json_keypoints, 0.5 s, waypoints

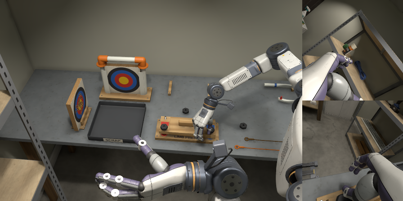R 435 -255 902, -12 6 -99, 44 90 0, 38, tips 20 25 124, 24 78 125, 7 79 125, -10 40 66, -22 40 59. L 497 406 1553, 96 -26 9, -26 -97 0, 96, tips 15 12 123, 21 -106 124, 4 -106 125, -13 -107 122, -28 -104 102. Base. Camera 279 735 2091, 28 -66 -70, -93 -36 -4
{"right": {"points": [449.8, -262.3, 1020.8, 422.1, -281.6, 902.0, 447.6, -229.0, 901.9], "thumb": [20.0, 25.0, 123.6], "index": [24.1, 78.1, 125.2], "middle": [6.7, 78.6, 125.0], "ring": [-9.8, 40.0, 66.1], "little": [-21.8, 39.5, 59.1]}, "left": {"points": [381.5, 436.4, 1542.4, 482.1, 349.6, 1553.2, 512.0, 461.7, 1552.7], "thumb": [15.0, 12.0, 123.1], "index": [21.1, -105.6, 124.2], "middle": [3.9, -106.2, 125.3], "ring": [-12.6, -106.9, 121.5], "little": [-28.1, -104.4, 102.2]}, "base": [0.0, 0.0, 0.000]}

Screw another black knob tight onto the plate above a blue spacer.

{"right": {"points": [452.0, -289.2, 1019.3, 422.8, -312.3, 900.4, 451.7, -252.2, 900.3], "thumb": [9.8, 15.5, 124.0], "index": [24.1, 78.6, 125.2], "middle": [6.7, 78.4, 125.0], "ring": [-9.9, 40.2, 65.9], "little": [-21.6, 39.5, 59.2]}, "left": {"points": [382.4, 434.9, 1542.4, 482.9, 348.1, 1553.1, 512.8, 460.2, 1552.7]}, "base": [0.1, 0.0, 0.000]}
